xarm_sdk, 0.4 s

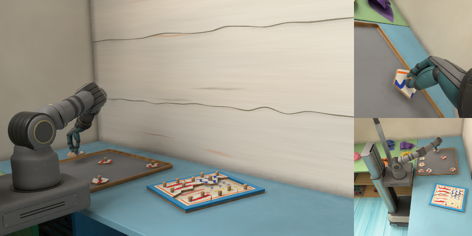R 431 434 829, 0 0 -100, -22 97 0, 5, tips 14 30 104, 18 47 105, 4 48 105. Base. Camera -435 -1113 1228, 68 71 -16, 72 -69 -3
arm.set_servo_cartesian([431.2, 434.3, 829.5, -179.8, 0.0, -167.0])
arm.set_gripper_position(48)
arm.move_thumb(13.5, 30.2, 104.3)
arm.move_index(18.0, 47.1, 105.1)
arm.move_middle(3.8, 47.7, 104.9)
base.move(0.0, 0.0, 0.0)

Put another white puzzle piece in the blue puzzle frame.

arm.set_servo_cartesian([464.5, 338.3, 830.3, -178.6, -0.3, -189.6])
arm.set_gripper_position(0)
arm.move_thumb(12.7, 37.3, 102.3)
arm.move_index(17.7, 45.1, 104.5)
arm.move_middle(4.1, 43.3, 103.3)
base.move(0.2, 0.2, 0.0)
